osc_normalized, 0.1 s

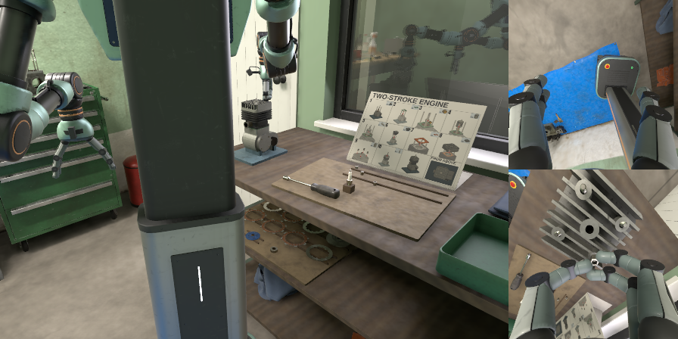R 629 -401 239, 0 0 -100, 93 -36 0, 0, tips 0 -10 130, 12 12 132, -12 -2 126. L 276 257 165, -1 -1 -100, 0 -100 1, 126, tips 0 75 145, 12 -74 147, -12 -74 147. Base. Camera -727 12 540, 89 -23 -40, -26 -97 -2

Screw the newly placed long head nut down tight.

[-0.010, 0.007, -0.004, -0.005, 0.000, -0.338, 1.00, 0.000, 0.000, 0.000, 0.000, 0.000, 0.000, 0.000, 0.000, 0.000, 0.000, 0.000, 0.000, 0.000, 0.000, 0.000, -1.00, 0.000, 0.000, 0.000, 0.000, 0.000, 0.000, 0.000, 0.000, 0.000, 0.000, 0.000, 0.000]
